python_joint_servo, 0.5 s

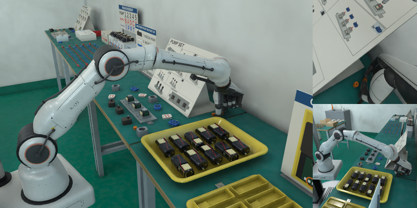R joints 19 42 65 14 53 -63, 816 -167 -3, 0 0 -100, 97 25 0, 1, tips 25 50 154, 26 83 156, 9 61 96, -14 58 86, -30 58 77. Torso joints 308. Base. Camera -145 -846 585, 59 69 -42, 76 -65 -2
arm.servo_j([0.336, 0.725, 1.132, 0.250, 0.921, -1.100])
arm.gripper.move(0.001)
arm.move_thumb(0.025, 0.050, 0.154)
arm.move_index(0.026, 0.083, 0.156)
arm.move_middle(0.009, 0.061, 0.096)
arm.move_ring(-0.014, 0.058, 0.086)
arm.move_little(-0.030, 0.058, 0.077)
torso.move(0.308)
base.move(0.000, 0.000, 0.000)

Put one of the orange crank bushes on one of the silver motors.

arm.servo_j([0.357, 0.571, 1.273, 0.259, 0.913, -1.056])
arm.gripper.move(0.000)
arm.move_thumb(0.025, 0.052, 0.153)
arm.move_index(0.026, 0.081, 0.155)
arm.move_middle(0.009, 0.062, 0.094)
arm.move_ring(-0.015, 0.059, 0.084)
